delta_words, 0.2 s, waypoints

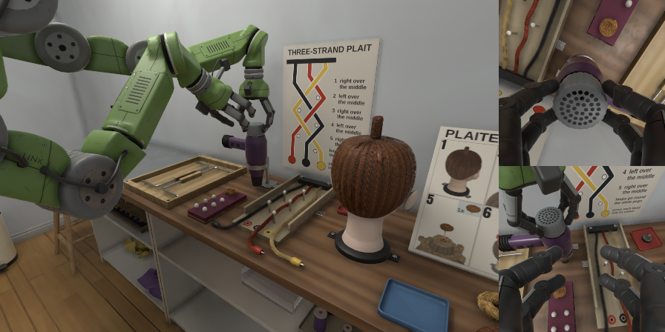R -30 138 742, 54 64 55, 71 0 -70, 40, tips 18 -28 147, 18 28 146, -18 28 147, -18 -28 147. L 12 193 878, -1 100 0, -96 -1 26, 46, tips 19 29 147, 18 -33 147, -18 -33 147, -18 28 147. Base. Camera 419, -1 35 94, 100 4 0

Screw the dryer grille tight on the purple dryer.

R right 0 tipaway 0 close 1t500499500i500500500m500500500r500500500 L right 1 cw 7 close 36t500482494i500529491m500528491r500476492 B500500500
